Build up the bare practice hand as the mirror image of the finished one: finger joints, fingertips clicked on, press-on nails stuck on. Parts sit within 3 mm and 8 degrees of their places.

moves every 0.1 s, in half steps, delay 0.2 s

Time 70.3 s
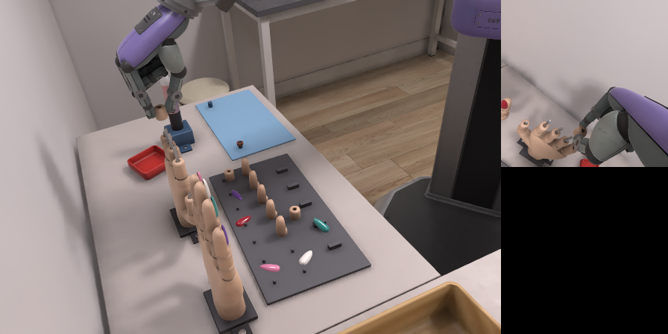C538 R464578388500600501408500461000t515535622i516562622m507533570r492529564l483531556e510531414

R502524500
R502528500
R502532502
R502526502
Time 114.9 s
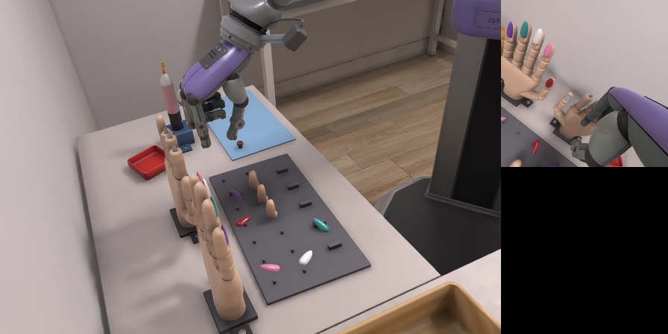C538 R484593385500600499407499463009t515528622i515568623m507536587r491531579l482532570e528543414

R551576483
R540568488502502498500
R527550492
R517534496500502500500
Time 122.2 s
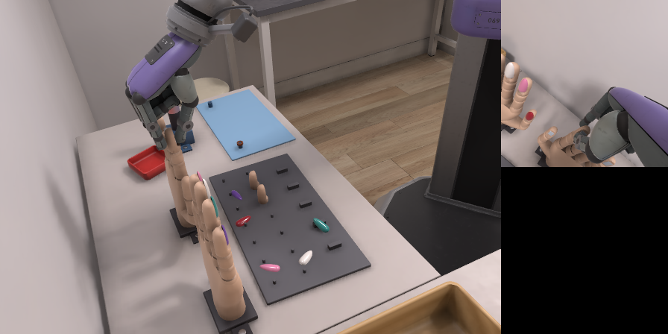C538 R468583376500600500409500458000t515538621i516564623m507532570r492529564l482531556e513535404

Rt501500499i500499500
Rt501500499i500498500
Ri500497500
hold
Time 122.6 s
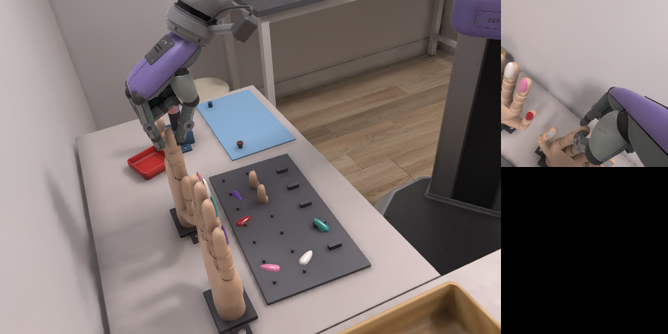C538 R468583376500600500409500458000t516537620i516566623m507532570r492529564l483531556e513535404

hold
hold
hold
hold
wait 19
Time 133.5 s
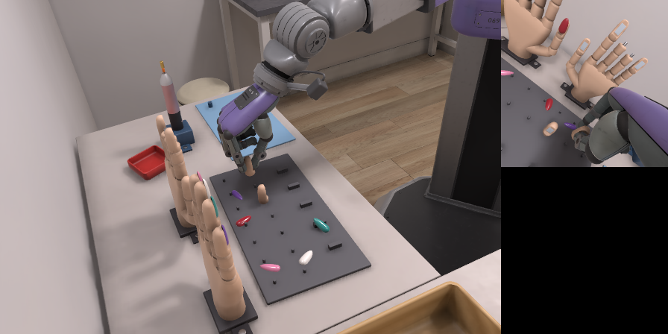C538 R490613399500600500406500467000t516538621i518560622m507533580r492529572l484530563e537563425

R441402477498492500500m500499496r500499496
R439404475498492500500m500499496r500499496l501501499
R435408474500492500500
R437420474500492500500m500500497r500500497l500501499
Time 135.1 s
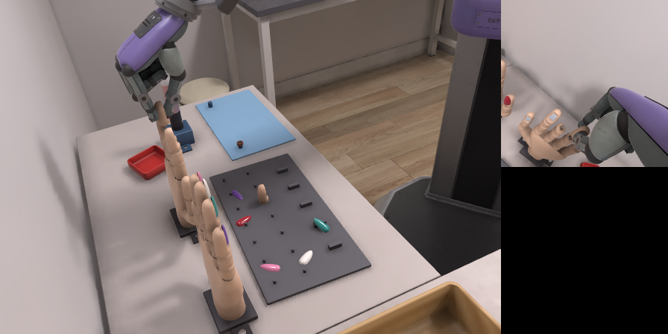C538 R463580388499600501410500456000t516538621i518559622m507533570r492529565l483531557e509532415

R502516502
R502522502
R500530502
R500530502
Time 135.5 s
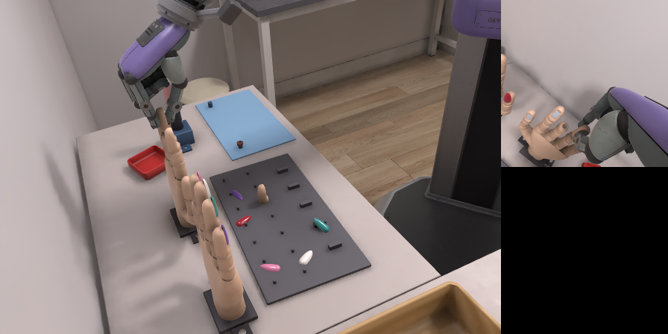C538 R463582388498600501410499456000t516538620i518559622m507533570r492529565l483531557e509535415

R500528502t501515494r499500498l501500500
R500526502
hold
hold
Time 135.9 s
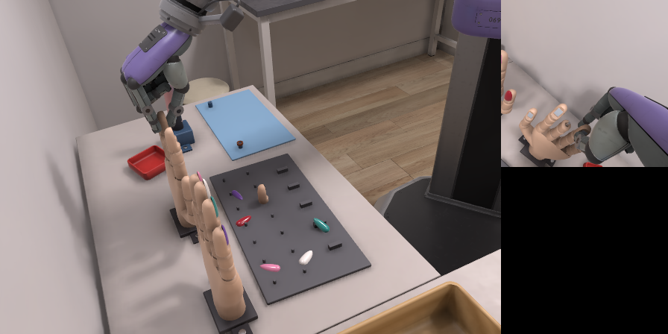C538 R463584388498600500410498456000t516539620i518560622m507533570r492529564l483531557e509537415

R498512502
R498500502
R498496502
R500492502t501511496i501487496
Rt501504498i500496499r500500499l500500501
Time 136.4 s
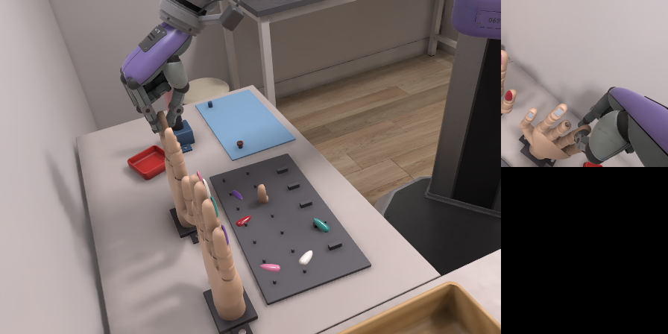C538 R463584388499600501410499456000t516539620i518560622m507533570r492528564l483531556e509536415

Rt500500499i500501500r500500501l500500501
Rr499500500l501500500
Rt500500499i500501500r500500499l501500500
Ri500501500r500500499
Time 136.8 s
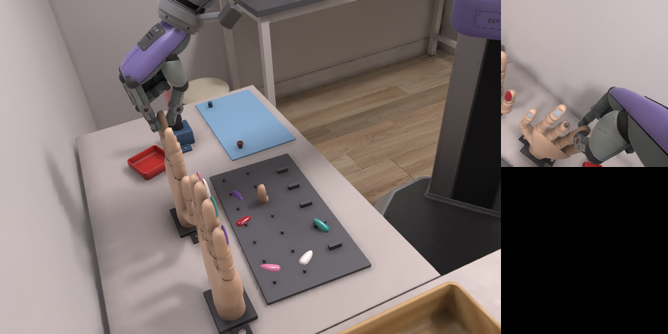C538 R463583388499600501410499456000t516537620i518561622m507533570r492528564l483531557e509535415

Rt500498500i500503501
Rt500492501i499507501m500500505r500500503l500500503
Rt500490502i498505501m500501510l500500508
Rt500493501i498503500m500501511r499502508l500500506
Rm499502510r499501506l500501509
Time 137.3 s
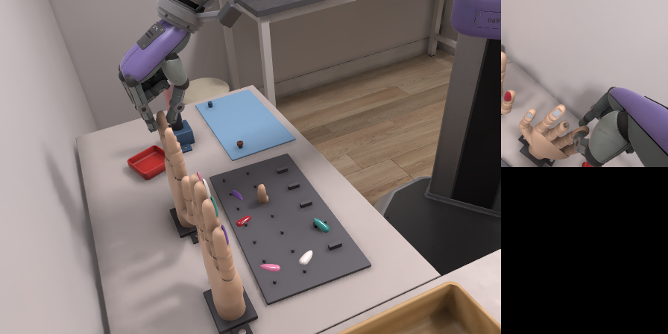C538 R463583388499600501410499456000t515534620i518565623m507533571r492528565l483531557e509535415

Ri499500500m499503508
Rr500501503l500501505
Rt500499501r500501503l500502504
Rr500501503l500501502
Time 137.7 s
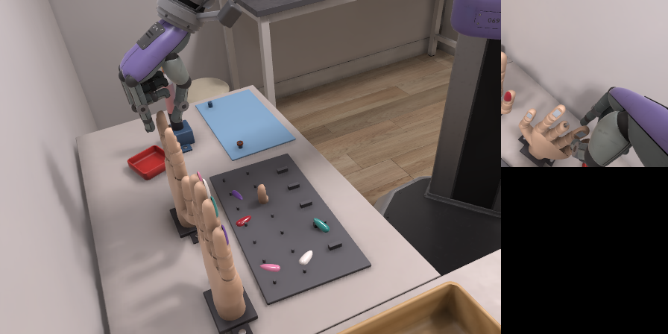C538 R463583388499600501410499456009t515528621i516568623m506534584r491530574l482531566e509535415

R502498500500498500500r500501502l500501502
R502498500500496500500t500503500i500497500l500501502
R502500502500494500500t500503499i500496499
R502500502t500509498i501490499m500499498r500500498l501500499
Rt500502500i500499500m500500501r499500500l501500501
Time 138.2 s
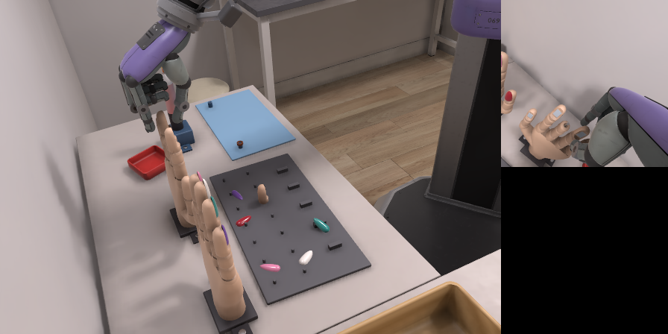C538 R463583388499600501411499455010t515527622i515567623m506536586r491531578l482532569e509535415

Rt500504499i500498500m500500499r500500499l501500500
Rt501507498i501493499m500499496r500499496l501499497
Rt502516494i503483495m500498496
Rt502515495i503484495m500498496r500499496l502499496
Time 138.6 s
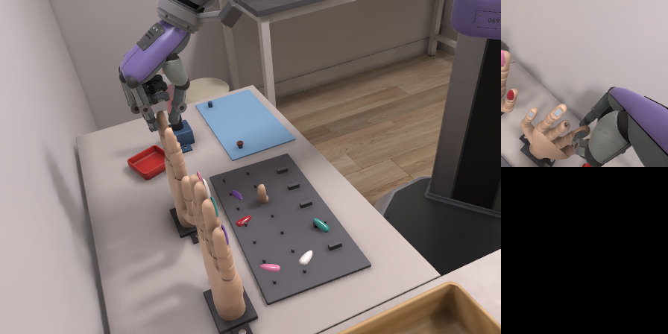C538 R463583388499600501412499453002t515532621i516563622m506536586r491531578l482532570e509535416

Rt501514496i503483495m501499496r500499496l502500496
Ri502484495m501499496r500499496l502500496
Rt501513495m500499496r500499496l501499496
Rt501514495m500499496r500499496l500499496
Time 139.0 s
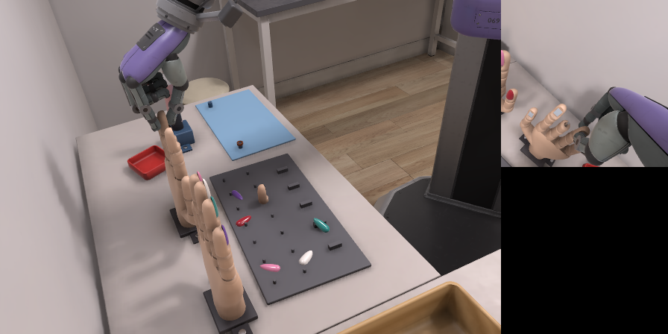C538 R463583388499600501412499453000t516538620i517560622m506534581r492530574l483531565e509535416

Rt502514494m500499496r500499496
Rm500499496r500499496l500500497
Rm500499496r500500496
R502498502500508500500
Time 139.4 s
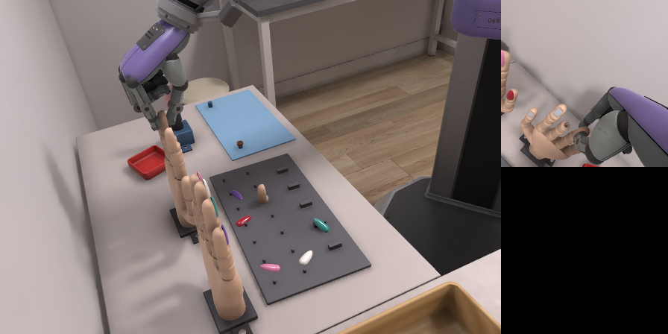C538 R463583388499600501412499453000t516538621i516559622m507533576r492529569l483530560e509535416

R502498502500516500500m500500497r500500496l501501499
R502498502500520500500
R502498502500520500500
R502498502500522500500
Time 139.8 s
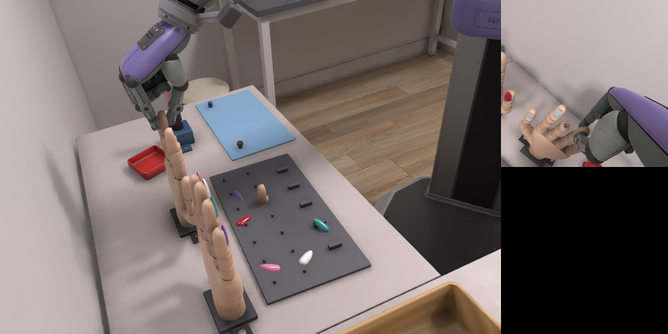C538 R463583388499600501409499458000t516538621i516559622m507532572r492529566l483531557e509535415

R502498502500520500500
R502502502500512500500
hold
hold
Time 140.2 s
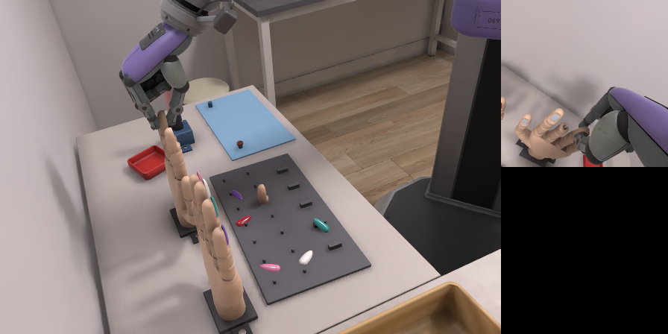C538 R463583388499600501404500471000t515538621i516559622m507532571r492528565l483531556e511535412

R502498502t502511496i502488497
Rt501504499i501496499r500500499
Rt500499500i500501500r500500501
Rr499500500
Rt500499500r500500499
Rt500499500i499500500r500500499
Rt500497500i499502500
Rt500492500i499508501m500500503r500500503l500499503
Rt500492501i499509501m500501507r499501505l499500505
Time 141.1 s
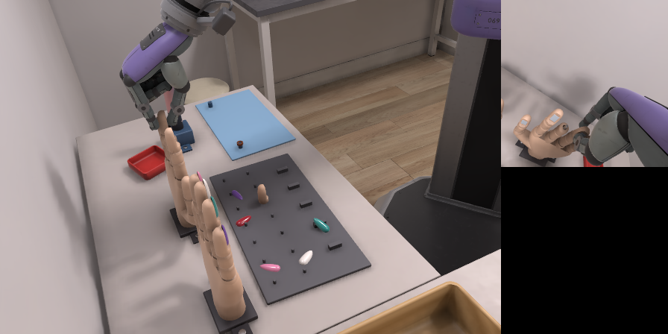C538 R463583388499600501404500473000t515536621i516561622m507532571r492528565l484531556e511535411

Ri499506501m500500509r499501505l499501510
R502498500i500501500m500503510l499501506
Rm500502506r500501503
Rm499503505r500501503l500501502
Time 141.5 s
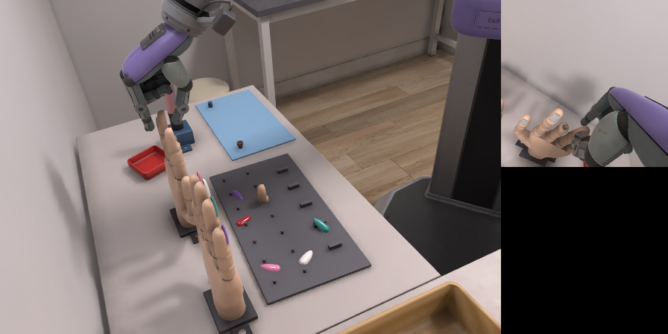C538 R463583388499600501404500473008t515528621i515569623m507533577r492529570l483531561e511535411

Rr500501503l500501502
Rm500501503r500501503l500501502
Rm500501503r500501503l500501502
Rr500501503l500500504
Rl500500504
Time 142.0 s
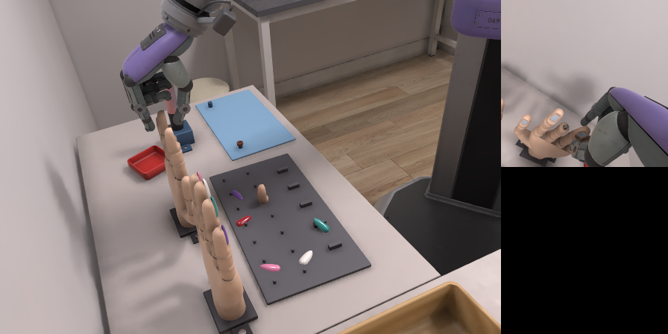C538 R463583388499600501404500473010t515527622i515568623m506536585r491531575l482532566e511535411

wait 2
R502498502500498500500t500503500i500498500
hold
R502498502498498500500t501507498i501493499m500499498r500499498l501500499
Rt500501500i500498500m500501500r500499500l500500501
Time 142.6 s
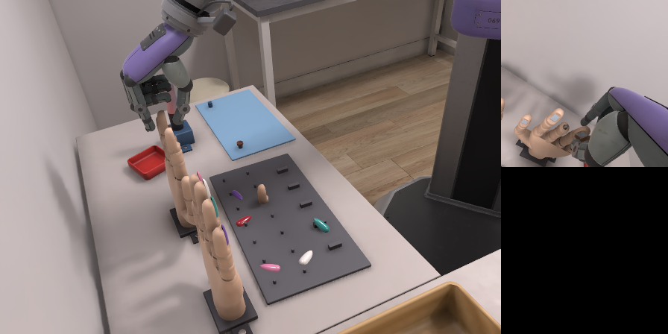C538 R463583388499600501404500472009t515528622i515567623m506536587r491532578l482532570e511535411

Rt499503500i500496499m500501500
Rt499501501i500499500m500500501
Rt499503501i500499500
Rt500504501i499505501r500500499
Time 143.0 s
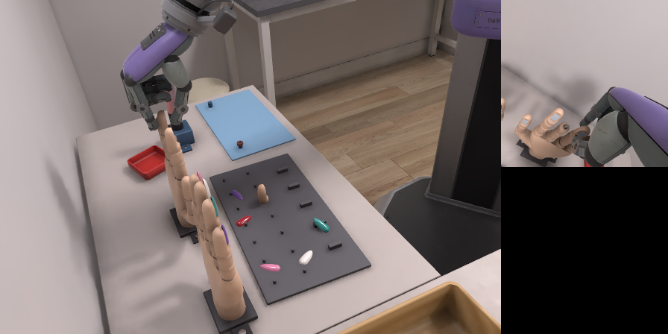C538 R463583388500600500404500472003t515532621i516563622m506537586r491531578l482532570e511535412

Rt500504500
Rt500505500
Rt500505499i500502500
Rt500505500
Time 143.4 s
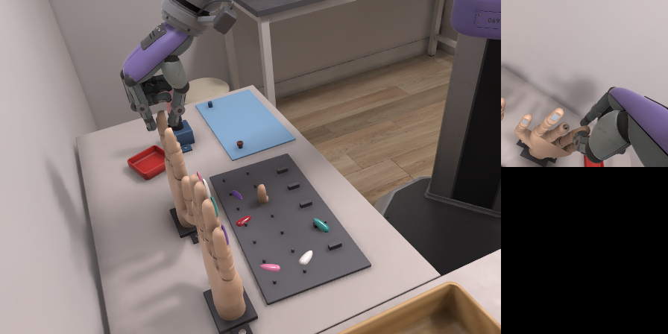C538 R463583388500600500404500472001t515536622i515567623m506536587r491531578l481532570e511535412

Rt501503499i501495500l501500500
Rt501509496i501488498m500499497r500500497l501500498
Rt502515493i503482496m500498496r500499496l502499496
Rt502517492i503484496m500498496r500499496
Rt502518492i503483495m500498496r500499496l502499496
